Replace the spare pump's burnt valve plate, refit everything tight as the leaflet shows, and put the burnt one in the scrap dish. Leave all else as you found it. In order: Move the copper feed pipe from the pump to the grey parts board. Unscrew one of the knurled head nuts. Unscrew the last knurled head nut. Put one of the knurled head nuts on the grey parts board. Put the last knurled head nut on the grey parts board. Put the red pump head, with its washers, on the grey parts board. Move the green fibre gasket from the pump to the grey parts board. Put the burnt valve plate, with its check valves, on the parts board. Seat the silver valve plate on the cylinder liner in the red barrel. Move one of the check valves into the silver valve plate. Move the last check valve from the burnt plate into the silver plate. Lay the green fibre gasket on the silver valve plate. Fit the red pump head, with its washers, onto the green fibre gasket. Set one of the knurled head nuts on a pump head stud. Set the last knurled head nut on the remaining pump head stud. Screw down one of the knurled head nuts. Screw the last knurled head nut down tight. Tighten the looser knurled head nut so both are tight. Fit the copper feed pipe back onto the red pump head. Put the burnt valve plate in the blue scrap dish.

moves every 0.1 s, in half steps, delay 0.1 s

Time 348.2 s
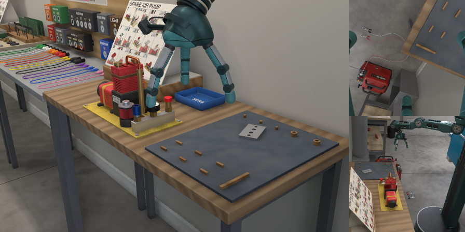C522 R506561428499600500583501556148t500416653i573542653m427542653e458484434

hold
R501500502500498500500
R504502507502494499500
R509506516504484499500
R513510527504472499500
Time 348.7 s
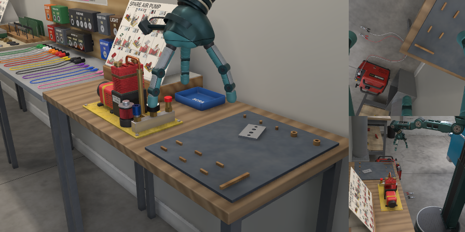C522 R507562430500600501579499561148t500416653i573542653m427542653e458486435

R514512538503464497500
R512514546505456496500e490542528
R509512549504448499500e482558531
R504512551502444499500e479564534
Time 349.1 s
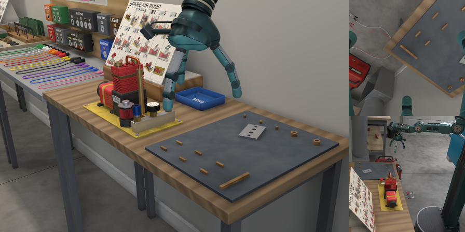C522 R510564439500600505556496583148t500416653i573542653m427542653e455496441

R497510549500444500500e477566532
R489508545499446503500e470562532
R483506539497448503500
R479504532495452504500
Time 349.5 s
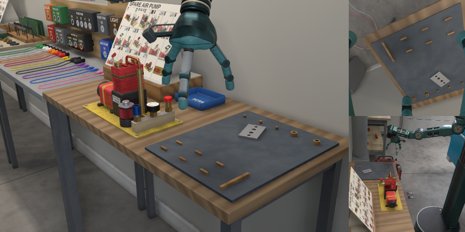C522 R508566449497600503517497598148t500416653i573542653m427542653e449509448

R477502526493460504500
R479500519493468504500
R483500512494476502500
R489500506496486501500
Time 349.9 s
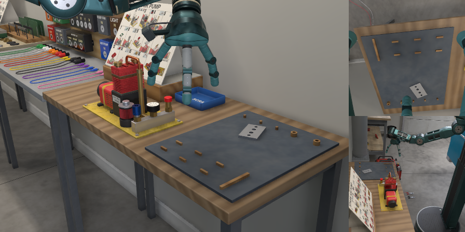C522 R504566453494600497492502600148t500416653i573542653m427542653e444518452

hold
hold
R495502512505486503500
R491506524509474503500
